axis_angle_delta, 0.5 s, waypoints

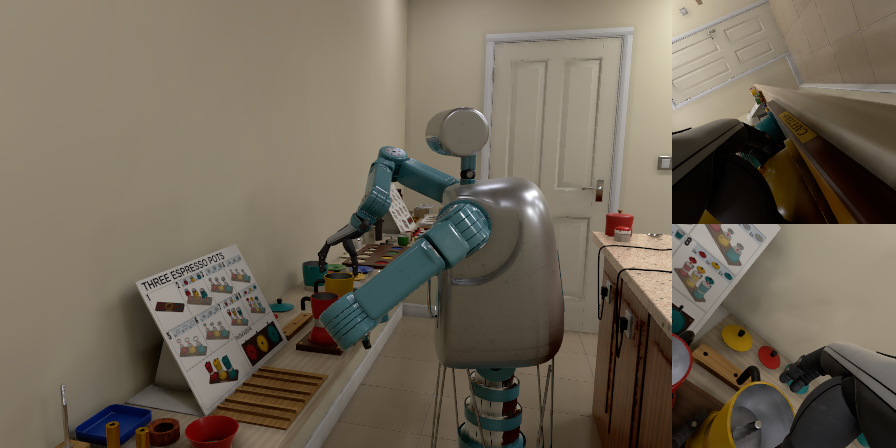R 439 -48 180, 0 0 -100, 99 -13 0, 86, tips 16 -3 124, 24 99 126, 6 99 125. L 434 -44 43, 89 -30 -34, 31 95 0, 76, tips 14 -1 124, 23 -93 126, 6 -90 126. Base. Camera -18 1403 551, 30 -94 -16, -95 -31 0

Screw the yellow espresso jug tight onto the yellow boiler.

right position: 0.0 -0.1 0.1; rotation: 0.01 0.01 1.00 56.8; gripper: 9.6; thumb: 0.0 -0.7 -0.1; index: -0.1 0.4 0.0; middle: 0.0 0.4 0.0
left position: 0.0 0.0 0.0; rotation: 0.97 -0.23 -0.10 0.1; gripper: 6.1; thumb: 0.2 -4.0 -0.5; index: -0.1 2.1 0.0; middle: 0.0 1.9 -0.2
